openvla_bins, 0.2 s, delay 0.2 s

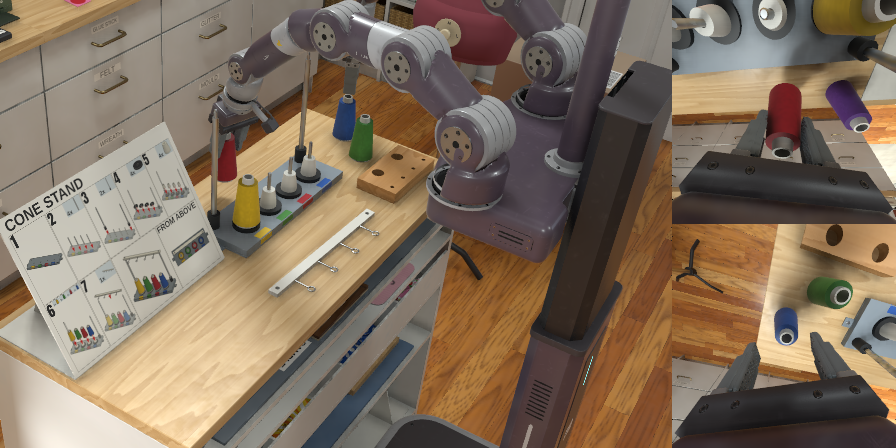R 36 -341 2281, -9 80 59, -10 58 -81, 71. L -233 -164 2023, -28 65 71, -73 34 -60, 46. Base. Camera 1188, 9 -81 -59

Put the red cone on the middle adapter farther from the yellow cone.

128 128 128 128 128 128 192 160 115 123 127 132 130 108 128 128 128
